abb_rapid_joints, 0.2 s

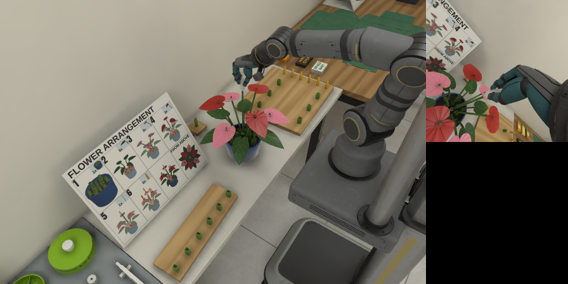R joints 32 -24 35 128 7 30 4, 431 42 328, 9 -7 -99, 99 -7 9, 6, tips 13 31 105, 17 50 106, 2 49 106. Torso joints 576. Base. Camera -40 738 980, 45 -51 -74, -79 -60 -7
MoveAbsJ [31.9,-23.7,35.3,127.8,7.2,30.3,4.4], vmax, fine, tool0;
g_MoveTo 6.2;
Set_thumb [12.8,30.8,104.8];
Set_index [17.2,50.0,106.0];
Set_middle [2.1,49.2,106.0];
Set_torso [575.5];
Set_base [0.0,0.0,0.0];

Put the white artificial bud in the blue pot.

MoveAbsJ [32.1,-23.5,35.7,128.2,7.1,29.7,4.7], vmax, fine, tool0;
g_MoveTo 0.0;
Set_thumb [13.2,41.3,101.3];
Set_index [16.8,43.6,104.0];
Set_middle [3.0,43.9,103.9];
